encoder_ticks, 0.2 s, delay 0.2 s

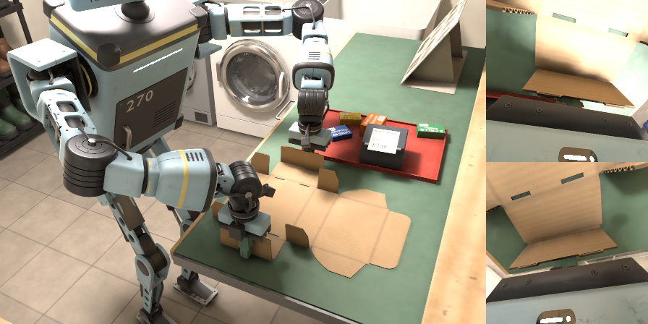R joints 110 26 -106 80 90 -73 -46, 558 -157 843, 0 -2 -100, 98 18 -1, 0. L joints 116 42 -117 102 88 -66 -19, 483 228 838, -1 1 -100, -98 -20 1, 0. Torso joints 437. Base. Camera 1069 -723 1662, -54 60 -59, 77 63 -5
3300,2346,837,2963,3067,1217,1530,0,3373,2524,722,3207,3047,1293,1834,0,437,0,0,2048

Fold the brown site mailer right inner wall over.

3291,2333,842,2961,3062,1224,1543,0,3369,2523,724,3202,3048,1301,1829,0,437,0,0,2048
